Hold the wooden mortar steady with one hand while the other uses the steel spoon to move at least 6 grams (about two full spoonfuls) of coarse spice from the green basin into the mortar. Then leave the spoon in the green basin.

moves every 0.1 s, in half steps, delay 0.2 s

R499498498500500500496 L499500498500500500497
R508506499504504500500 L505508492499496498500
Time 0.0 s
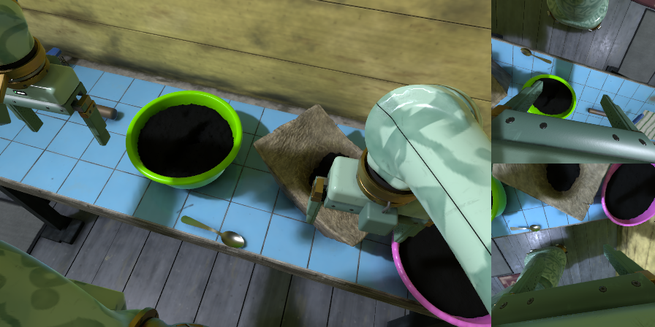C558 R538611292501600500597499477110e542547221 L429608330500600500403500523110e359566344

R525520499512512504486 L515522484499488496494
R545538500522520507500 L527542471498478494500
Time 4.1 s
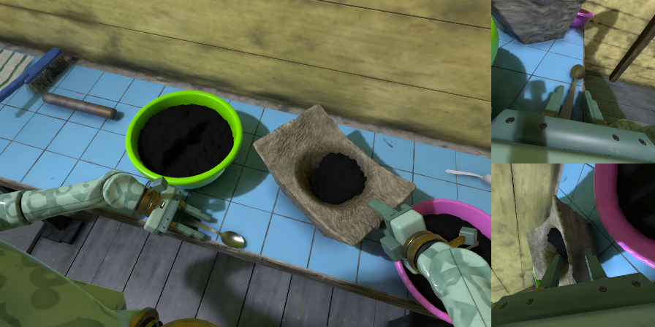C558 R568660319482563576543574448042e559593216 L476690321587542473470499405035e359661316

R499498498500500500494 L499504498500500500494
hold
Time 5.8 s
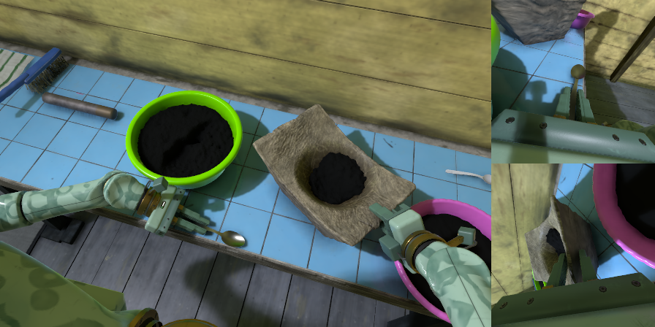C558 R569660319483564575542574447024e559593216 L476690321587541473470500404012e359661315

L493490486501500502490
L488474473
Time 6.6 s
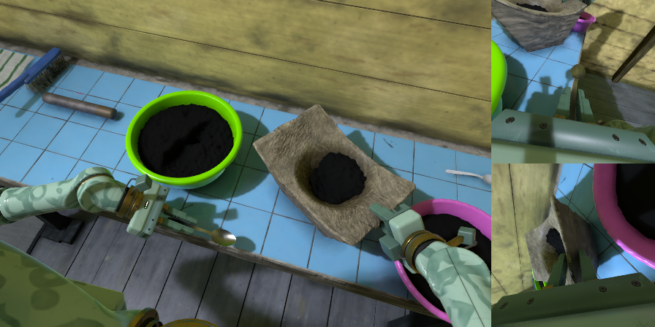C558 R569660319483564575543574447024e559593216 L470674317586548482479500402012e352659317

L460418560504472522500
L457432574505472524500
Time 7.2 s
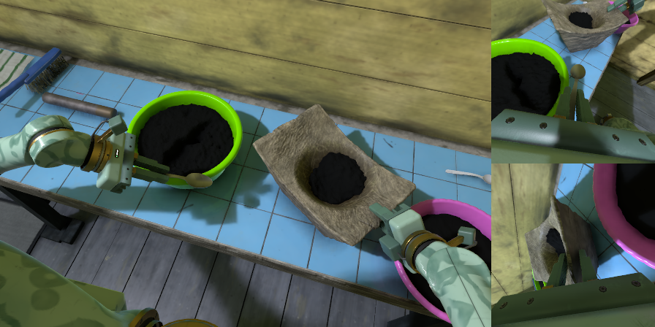C558 R569660319483564575543574447024e559593216 L457652338572568510509504401012e351643333

L449496602503482514500e481470511
L449494602503482514500
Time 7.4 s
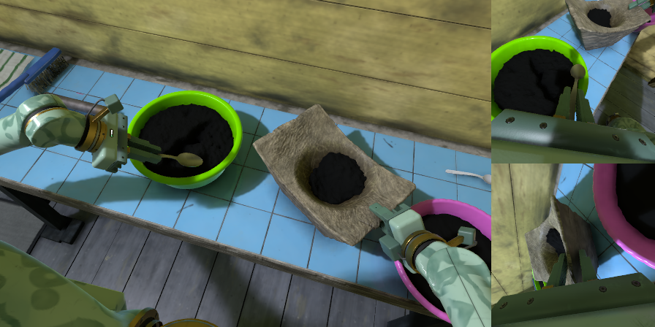C558 R569660319483564575543574447024e559593216 L451650350567573516517507402012e348637336

L451494597504482516500
L454494590505484513500
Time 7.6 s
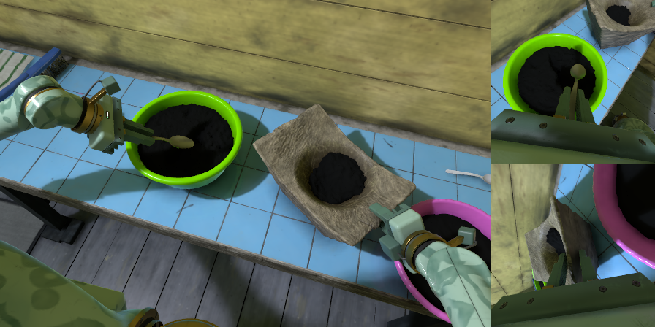C558 R569660319483564575543574447024e559593216 L446650361562576521523508403012e346634337

L466496568503486509500
L476498545503490507500
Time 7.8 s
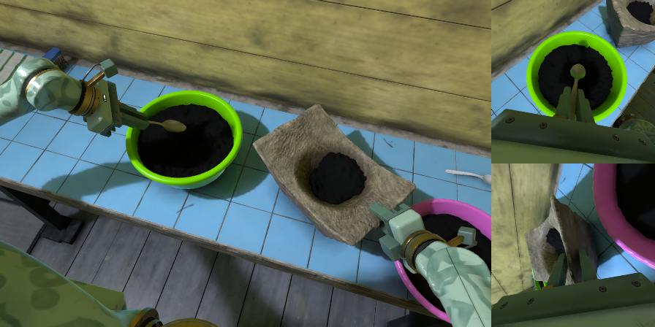C558 R569660319483564575543574447024e559593216 L439649374554579527530512405012e344628339

L489498521
hold
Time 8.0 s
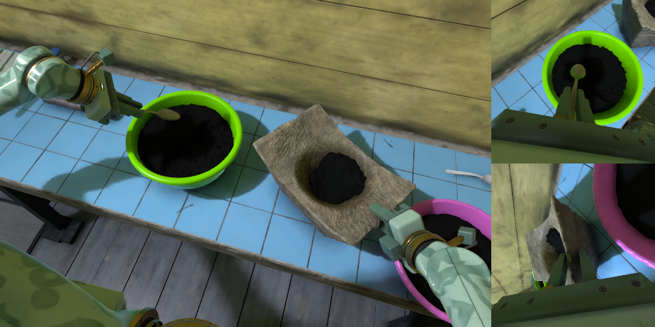C558 R569660319483564575543574447024e559593216 L437649379552580529533513407012e344627340

L500498500
hold
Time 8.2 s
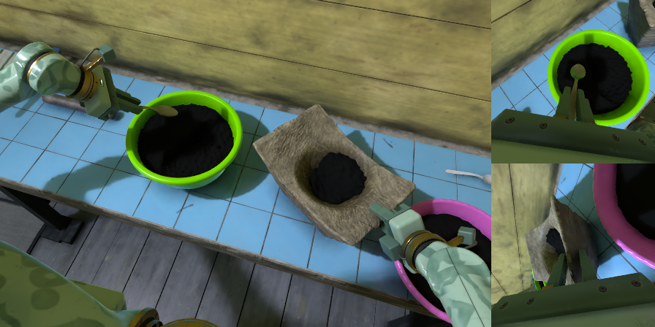C558 R569660319483564575543574447024e559593216 L436649381550581530534514407012e344626340

L500502500
L502514499499500503500
L506530500495498504500
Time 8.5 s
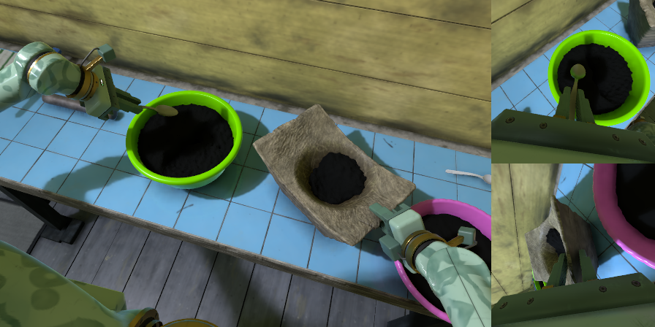C558 R569660319483564575543574447024e559593216 L436649381550581531534514407012e344626340

L509544501492498507500
L510550505493498509500
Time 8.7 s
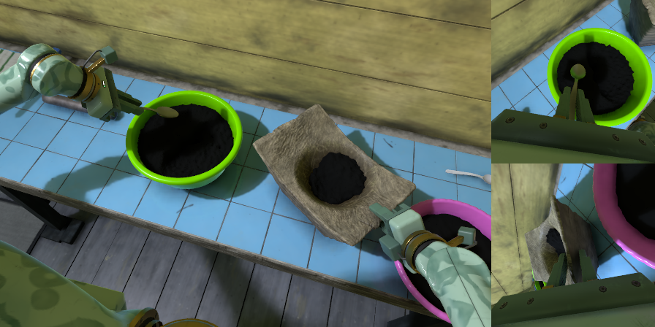C558 R569660319483564575543574447024e559593216 L437651381549582530534514407012e345627340

L518542508493498509500
L527528509495500508500
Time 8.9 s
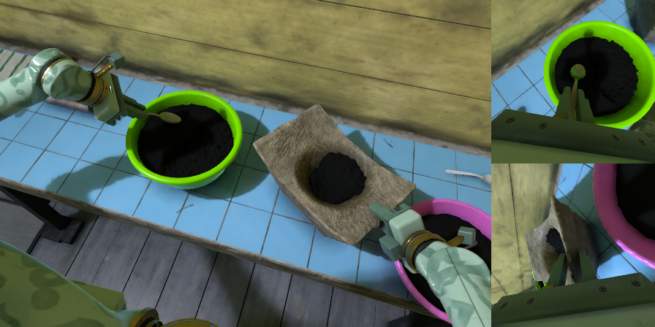C558 R569660319483564575543574447024e559593216 L438658382546585527534511407012e348628341

L534522511496500508500
L535522513498500507500
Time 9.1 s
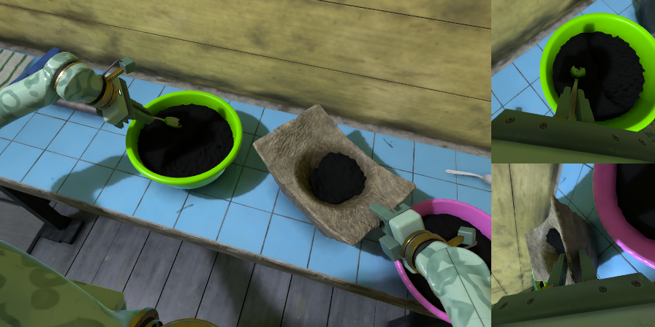C558 R569660319483564575543574447024e559593216 L441662383543587525534510407012e353628342

L535522513498500507500
L535520513e540490511
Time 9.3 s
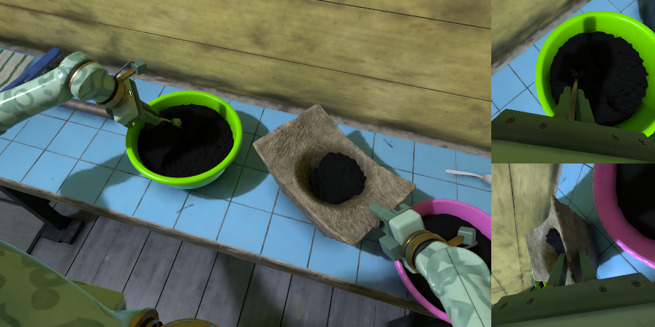C558 R569660319483564575543574447024e559592216 L445664384540588524534510406012e358628343

L529520510501500497500e525500504
L524520508505500490500e510520492
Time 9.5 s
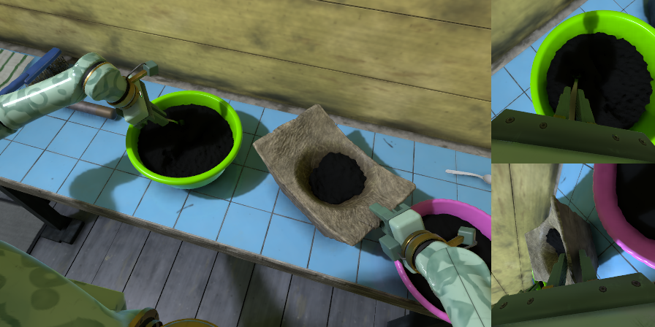C558 R569660319483564575543574447024e559592216 L448666385539589524533510406012e360628343

L513514506509500479500
L503506501511500472500
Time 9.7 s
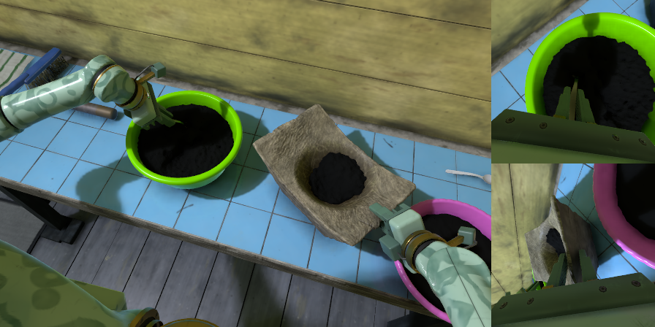C558 R569660319483564575543574447024e559593216 L452669387542587525534511407012e364629343

L496496500513498467500
L493490498514500463500
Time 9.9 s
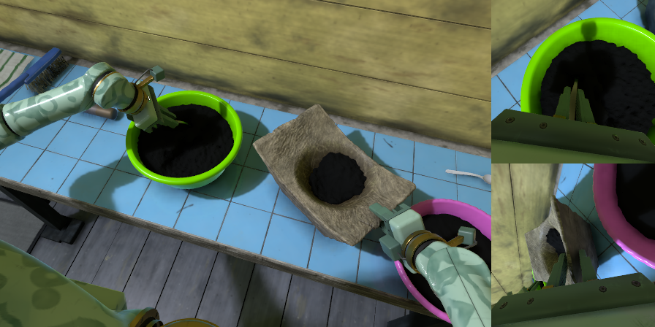C558 R569660319483564575543574447024e559593216 L452670387550582528535511407012e360634341

L490486497514500463500
L492480496515500465500
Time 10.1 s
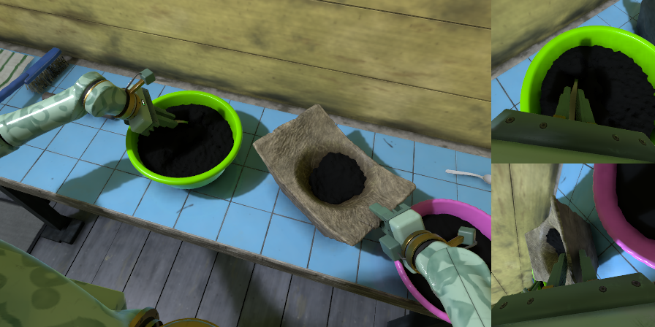C558 R569660319483564575543574447024e559593216 L452669387558575531536511407012e358636339

L495466498511500472500
L495456498509500479500
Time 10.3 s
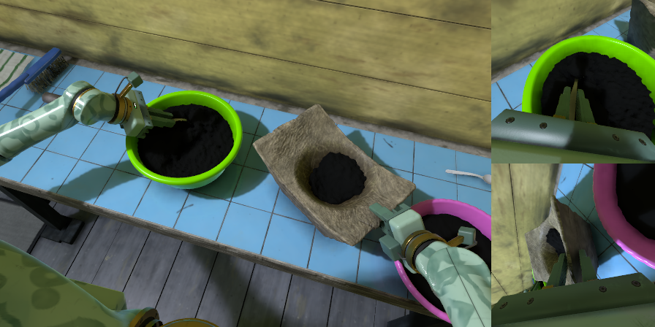C558 R569660319483564575543574447024e559593216 L451668386568565535538510408012e353642334

L492460496507500485500
L492472496505500490500
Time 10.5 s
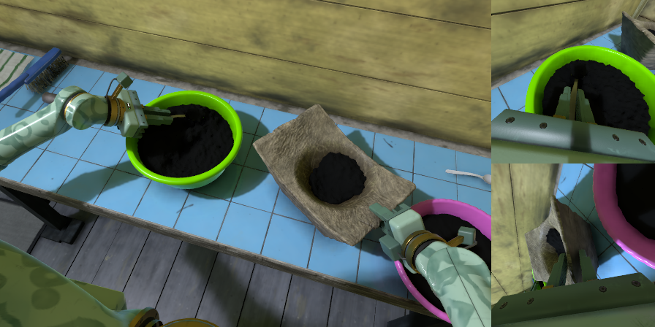C558 R569660319483564575543574447024e559593216 L451662386574555538539510408012e348645330

L496484500502500495500
L497494499
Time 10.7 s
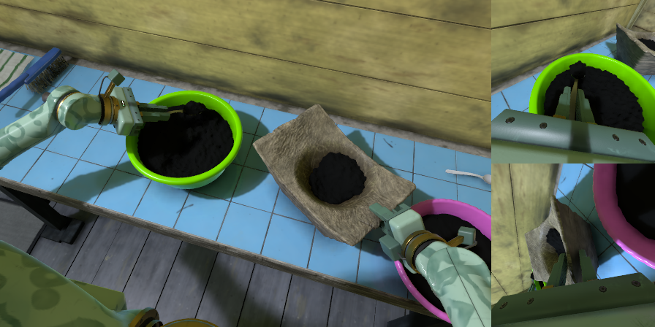C558 R569660319483564575543574447024e559593216 L450659386577551539539510409012e347645329

hold
hold
